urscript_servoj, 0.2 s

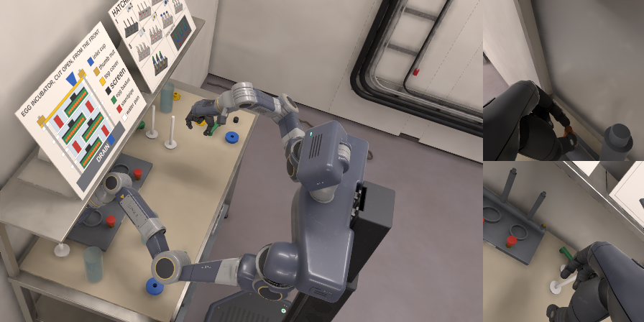R joints 61 85 -50 112 68 -102 42, 464 -266 1116, 5 0 -100, 100 -5 5, 25, tips 15 19 125, 15 75 125, 6 43 74, -10 40 66, -21 39 59. L joints 0 71 -50 42 0 -79 109, 763 132 962, 50 -13 -86, -38 -92 -9, 4, tips 16 -32 124, 16 -59 125, 7 -44 71, -10 -41 63, -21 -40 57. Torso joints 554. Base. Camera 184 898 2344, 6 -66 -75, -94 -28 17
servoj([1.0603, 1.4786, -0.8758, 1.9619, 1.1934, -1.7750, 0.7344]) # right
rq_move(188) # right
set_thumb([0.015, 0.019, 0.125]) # right
set_index([0.015, 0.075, 0.125]) # right
set_middle([0.006, 0.043, 0.074]) # right
set_ring([-0.010, 0.040, 0.066]) # right
set_little([-0.021, 0.039, 0.059]) # right
servoj([0.0002, 1.2312, -0.8707, 0.7370, 0.0043, -1.3734, 1.8982]) # left
rq_move(245) # left
set_thumb([0.016, -0.032, 0.124]) # left
set_index([0.016, -0.059, 0.125]) # left
set_middle([0.007, -0.044, 0.071]) # left
set_ring([-0.010, -0.041, 0.063]) # left
set_little([-0.021, -0.040, 0.057]) # left
set_torso([0.554])
set_base([0.000, 0.000, 0.0000])

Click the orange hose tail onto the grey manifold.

rq_move(187) # right
set_index([0.015, 0.074, 0.125]) # right
set_middle([0.006, 0.044, 0.074]) # right
set_ring([-0.010, 0.041, 0.066]) # right
set_little([-0.021, 0.040, 0.059]) # right
rq_move(231) # left
set_thumb([0.016, -0.028, 0.124]) # left
set_index([0.015, -0.063, 0.125]) # left
set_middle([0.007, -0.044, 0.070]) # left
set_ring([-0.010, -0.041, 0.062]) # left
